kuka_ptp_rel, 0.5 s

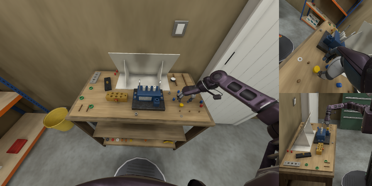R joints 74 58 -80 84 117 -69 -67, 491 -226 82, -2 1 -100, 9 100 1, 35, tips 13 16 105, 20 63 105, 5 63 105, -8 34 55, -18 33 50. Torso joints 660. Base. Head 6 49. Camera 129 5 538, 65 7 -75, 11 -99 0

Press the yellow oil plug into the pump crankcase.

PTP_REL {A1 -1.28, A2 -0.21, A3 -0.03, A4 -0.05, A5 -0.77, A6 0.98, A7 -1.81}
GRIP(34.3)
